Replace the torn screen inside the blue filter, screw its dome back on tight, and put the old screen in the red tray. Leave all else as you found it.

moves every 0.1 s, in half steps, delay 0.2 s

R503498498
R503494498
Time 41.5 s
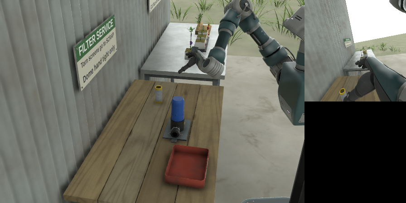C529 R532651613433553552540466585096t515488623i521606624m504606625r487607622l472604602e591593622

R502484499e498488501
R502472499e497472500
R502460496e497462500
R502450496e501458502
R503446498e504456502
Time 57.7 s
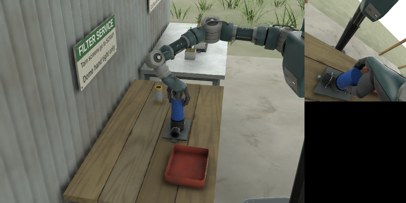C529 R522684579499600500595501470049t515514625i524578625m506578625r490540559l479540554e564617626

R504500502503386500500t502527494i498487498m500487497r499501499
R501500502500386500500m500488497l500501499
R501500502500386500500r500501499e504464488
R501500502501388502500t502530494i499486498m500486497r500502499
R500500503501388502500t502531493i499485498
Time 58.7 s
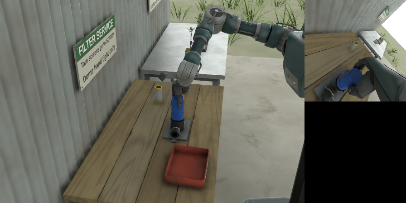C529 R521683580500600501476499597049t514513624i524577625m506577625r490543556l478542551e564603619

R499500498499388498500
R499500498498388501500
R500500497497388500500e547520602
R500500497497392500500
R500500497497396500500
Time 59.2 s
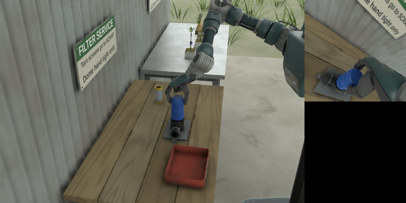C529 R521683580500600501406500535049t516513624i524577625m506577625r490543556l478542551e573597639

R502500496498412501500e533516550
R502500496497434500500e521520534
R500498497497462500500
Rt500531494
R500500497500498500500
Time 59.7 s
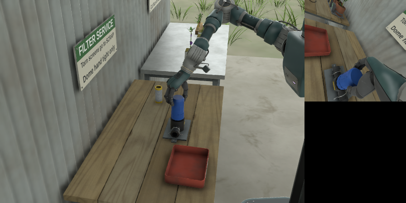C529 R521683579500600500414500448049t516513624i524578625m506577625r490543556l478542551e583602656

hold
Rt501526495i499489498m500490497
Rt500511499i499495499m500496499
R500500497500502500500t501500500i500501500m500501500
R500500497500508500500t500499500i500501500
R502498499500514500500t500499500i500502500m500502500
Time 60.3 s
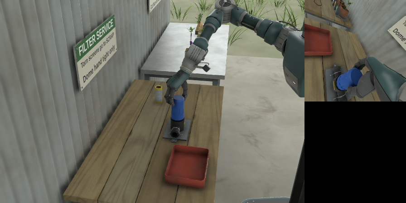C529 R521683579499600500416500446051t515512625i524578625m506577625r490543556l478542551e583603656

R503500498500526500500t501499500i500503500m500502500
R503500498500542500500t501496499i500504500m500504500
R503498498500562500500t501494499i500506500m500507500r500500503l500500503
R502498499502582499500t500497500r500499504l500499504
R502500499502598499500t499500500r500498507l501497504e456498438
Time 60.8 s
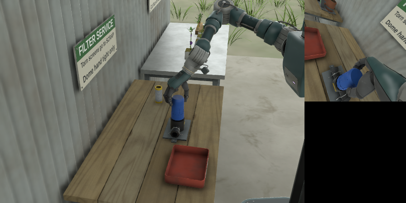C529 R521683579500600500407500464057t516509624i524582625m506580625r490543556l478542551e582603655

R502500499501608502500r500499504l501498504
R503500498503614500500r500500503l500500503
R504500499502614499500t500501500r500500502l500500503
R504500499502614499500r500500502e462516414
R504500499502616499500
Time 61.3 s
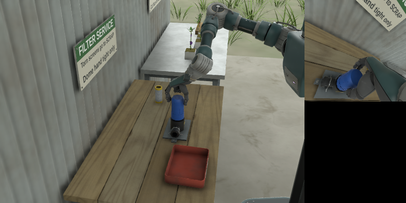C529 R521683579500600500421500561064t515507624i524586625m506586625r490542563l478540557e571604638

R505500497502616499500r500499501e476510421
R506500498500614497500r500499501e483498424
R503496498502614499500e488504438
R503498498500614500500
R503500498500612500500
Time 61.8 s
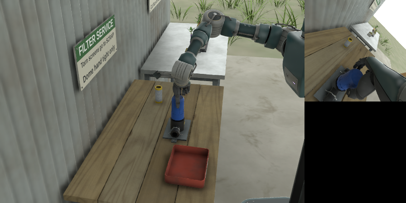C529 R521683580500600500517500599064t515507624i524586625m506586625r490541565l478539559e563607618

R503500498500612500500
R504498495500612500500
R503498498500614500500
R503498498500614500500
R503498498502612499500e510510556
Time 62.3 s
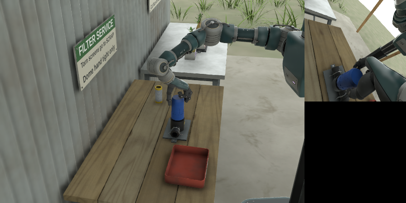C529 R522683579500600500591500542064t515507624i524586625m506586625r490541566l478539559e561615614

R500498497500612500500
R500498497501612502500
R503498498500594500500
R503498498498570501500
R502498496498540501500
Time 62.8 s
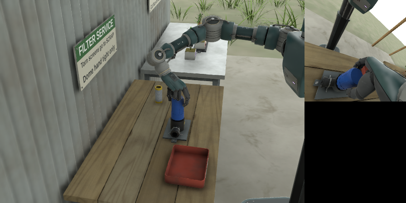C529 R521683579500600501581500441064t515507624i524586625m506586625r490541566l478539559e566617632

hold
hold
R502500499501500502500
hold
Rt500503500i500498500m500498500
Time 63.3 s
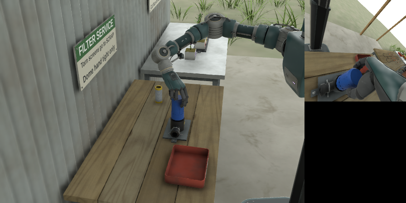C529 R521683579500600500556500417064t515507624i524586625m506586625r490541566l478539559e570616640

R503498498500498500500t500508500i500493500m500493500
R503500498t500512500i500488500m500488500
R503500498500496500500t500508500i499496500m500497500
Rt501520497i499493499m500494498r500500498l501500498
R503500498500496500500t503535492i498486498m500488496r500500497
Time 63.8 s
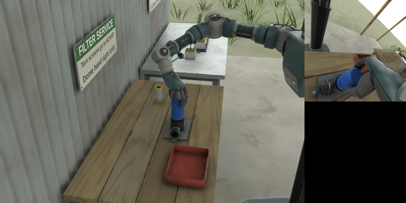C529 R521683579500600500557500418052t515512624i524579626m506579625r490541566l478539559e570616640

R503500498500496500500t503539489i499483497m500484495r500500497l501500497
R505500497500492500500t503541488i498479496m500481495r500500497
R505500497500488500500r500500497l501500498
R505500497500474500500r500500497l500501498
R505500497500458500500t502539488i498480496m500482495r500500497l500500498
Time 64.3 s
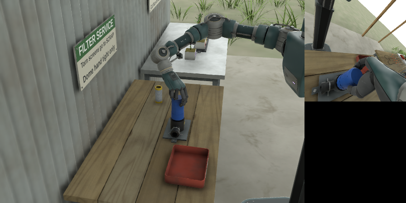C529 R521683579500600500561500421049t516515624i524579625m506579625r490540562l479539556e569617639

R505500497500436500500t502537489i499482496m500483495l500500498
R506500498500416500500t502535491i499483497m500484496r500501497l500501498
R504500499500402500500t502534491i499484497m500485496
R504500499500392500500t502532492m500486497l500501499
R504500499500386500500t502531493i498486498r499501499l500501499e487490429
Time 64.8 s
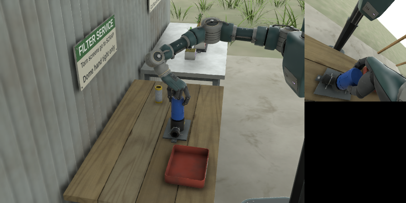C529 R521683579499600500594501466049t515514624i524578625m506579625r490541557l479540552e564618628

R506500501503384500500t502530493m500487497e492468440
R504502502503386500500t502529493r500501499
R504502502502386499500r500501499
R502500503500386500500t501530493e505460497
R502502503500386500500t501533492i499485497m500486496
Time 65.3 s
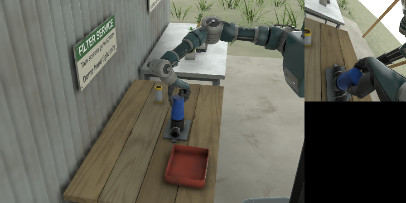C529 R522683579499600500576500564049t515514624i524579625m506579625r490542556l478542551e561613612

R501502502501386502500t502534491i499484497
R500500503500386500500
R500500503500386500500e517478559
R500502503500386500500
R498500501500386500500
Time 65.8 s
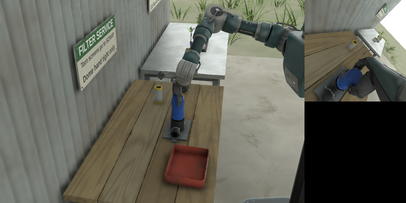C529 R522682579500600500480500598049t515514624i524578625m506578625r490543556l478542551e564602618

R498500501498386501500
R498500501498386501500e543490589
R499500498498386501500
R499500498498390501500
R500500497498394501500
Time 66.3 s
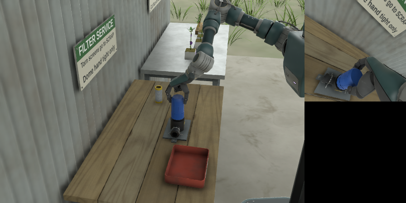C529 R521682579500600500405500530049t515514624i524578625m506578625r490543556l478542551e573597638

R500500497498408501500e535520556
R500500497498428501500e524532544
R500500497498454501500e513530530
hold
hold
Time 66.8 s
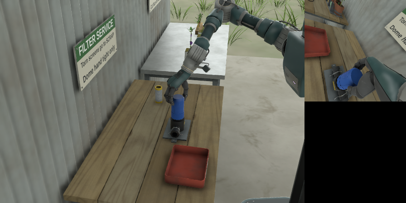C529 R521682579500600501411500454049t515514624i524578625m506578625r490543556l478542551e583601655

R502500496500500500500
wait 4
R500500497t501519497i499492499m500493499
R500500497497504500500t500502500i500499500m500499500
R499500498497508500500t500499500i500501500m500501500
R500500500500514500500t500499500i500502500m500502500
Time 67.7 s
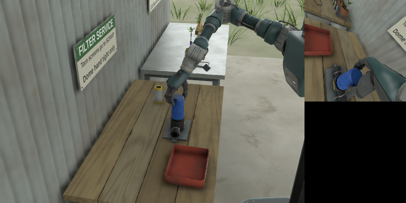C529 R521682579500600501416500446050t515513624i524578625m506578625r490543556l478542551e583603656

R502500499502530499500t501500500i500503500m500502500
R503500498500548500500t501499500i500503500m500503500
R503500498501568502500t501493500i500507500m500507500r500498502l500499502
R502498499501584502500i499505500m500506500r500498506l500499503
R500498497500600500500t500497500m501503500r500500505l501497504e456496433
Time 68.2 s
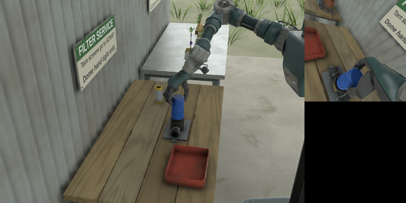C529 R521682579500600500404500473057t515510624i525582625m506582625r490542556l478542551e582604655

R502500499500610500500t500501500r500500503l501499505
R502498499503614500500t500502500r500500502
R504500499502616499500t500502500r500500502l500500503
R504500499502616499500r500500502
R504500499502614499500r500500502l500500502e469522421
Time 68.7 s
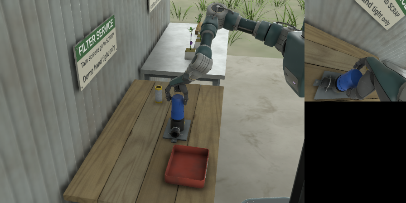C529 R521682580499600500424500565065t515506624i524586625m507586625r490541562l479539557e570604638

R506500498502614499500r500500502e477502418
R505500497502614499500r500500502e485492423
R504496495500614500500
R505498497500614500500r500499501
R504500499500614500500
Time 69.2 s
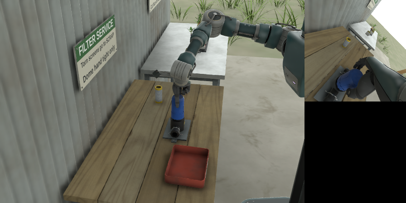C529 R521682580499600500521500598064t515507624i524586625m507586625r490541565l478539560e563606617

R503498498500612500500e494532492
R502498496500612500500
R502498496500612500500
R503500498500614500500
R502500499500614500500
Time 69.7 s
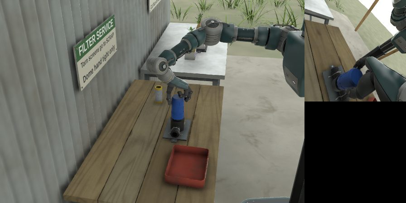C529 R522682579499600500596500528064t515507624i524586625m507586625r490540566l478539560e561615614

R503500498500614500500
R503498498500610500500
R503496498498588501500
R502496496498562501500
R502498496501534502500
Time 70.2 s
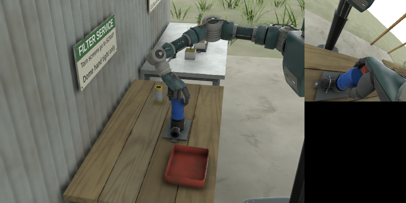C529 R522682579501600501573500431064t515507624i524586625m507586625r490540566l478539560e566618633

hold
hold
R502498499498498501500t500503500i500497500m500497500
R503496498498496501500t500509500i500491500m500492500
R504496499t500512500i500487500m500488500
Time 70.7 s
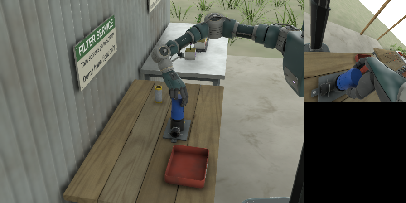C529 R521682579500600501556501417064t515507624i524586625m507586625r490540566l478539560e570617641

R503496498500496500500t500502500i500497500m500496500
R503496498t500510499i500498500r500500499l501500499
R503494498500496500500t501526495i499491498m499492497r500500497l501500497
R503494498500492500500t503540489i498483497m499485495
R502492496500486500500i498482497m500484496r500500497l501500497
